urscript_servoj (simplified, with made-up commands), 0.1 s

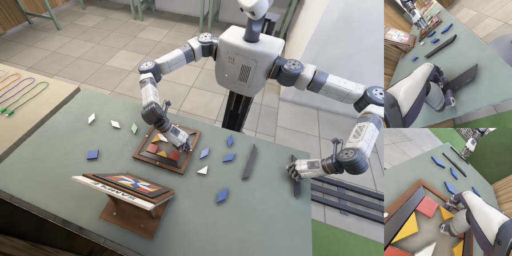R joints 76 30 -73 79 108 -76 -59, 566 -62 24, 1 1 -100, -21 98 1, 42, tips 15 17 124, 24 74 125, 7 74 125, -10 40 63, -22 40 58. L joints 78 93 -86 101 124 -69 -74, 406 438 8, -1 1 -100, -30 95 1, 10, tips 17 -29 107, 18 -63 108, 6 -43 70, -10 -40 62, -21 -39 56. Torso joints 609. Base. Camera 972 234 786, -54 -31 -78, -53 85 3
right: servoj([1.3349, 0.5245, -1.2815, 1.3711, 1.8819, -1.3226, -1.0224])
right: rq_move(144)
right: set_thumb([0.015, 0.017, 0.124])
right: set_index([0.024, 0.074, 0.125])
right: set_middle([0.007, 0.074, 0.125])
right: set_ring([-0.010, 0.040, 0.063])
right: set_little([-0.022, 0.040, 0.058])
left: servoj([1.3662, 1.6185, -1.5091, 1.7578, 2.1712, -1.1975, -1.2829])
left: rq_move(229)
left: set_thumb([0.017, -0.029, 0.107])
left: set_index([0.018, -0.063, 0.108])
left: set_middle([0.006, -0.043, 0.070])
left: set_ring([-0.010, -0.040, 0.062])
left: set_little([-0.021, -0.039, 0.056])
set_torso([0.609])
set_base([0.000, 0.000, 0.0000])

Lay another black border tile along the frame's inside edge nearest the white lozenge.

right: servoj([1.3588, 0.5267, -1.2662, 1.3793, 1.8924, -1.3456, -1.0019])
right: rq_move(145)
right: set_thumb([0.015, 0.018, 0.124])
right: set_ring([-0.010, 0.040, 0.065])
right: set_little([-0.021, 0.040, 0.059])
left: servoj([1.3993, 1.6334, -1.4540, 1.7720, 2.1728, -1.2617, -1.2374])
left: rq_move(255)
left: set_thumb([0.017, -0.035, 0.104])
left: set_index([0.019, -0.055, 0.105])
left: set_middle([0.006, -0.043, 0.067])
left: set_ring([-0.010, -0.040, 0.059])
left: set_little([-0.020, -0.040, 0.055])
